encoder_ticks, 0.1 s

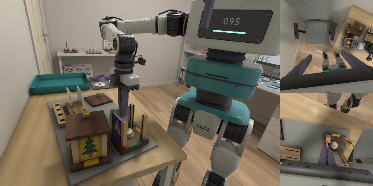R joints 75 60 -88 118 -101 85 -102, 388 -257 109, 0 0 -100, 33 95 0, 2. L joints 132 16 -103 78 -50 98 -120, 436 60 442, 0 0 -100, 0 -100 0, 128. Torso joints 399. Base. Camera 785 76 428, -76 -50 -40, -57 82 7
2906,2734,1050,3396,893,3010,884,2,3554,2232,875,2938,1475,3167,688,128,399,0,0,2048

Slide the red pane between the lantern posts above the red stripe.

2904,2736,1050,3397,892,3007,883,24,3554,2231,875,2938,1475,3168,688,128,399,0,0,2048
